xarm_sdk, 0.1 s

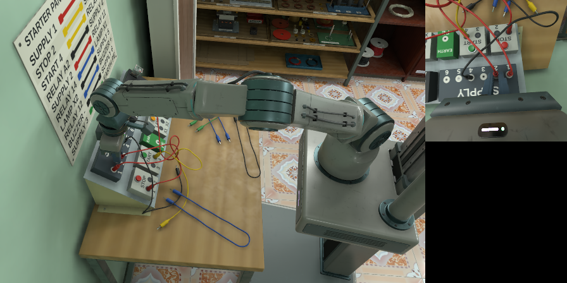R 694 163 955, 9 1 -100, -14 99 0, 10. Base. Camera 366 653 1692, 9 -63 -77, -98 -20 6
arm.set_servo_cartesian([693.8, 163.2, 954.8, -179.8, 5.4, -172.0])
arm.set_gripper_position(79)
base.move(0.0, 0.0, 0.0)

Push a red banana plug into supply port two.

arm.set_servo_cartesian([695.2, 163.2, 955.2, -179.6, 6.1, -172.0])
arm.set_gripper_position(164)
base.move(-0.1, 0.0, 0.0)
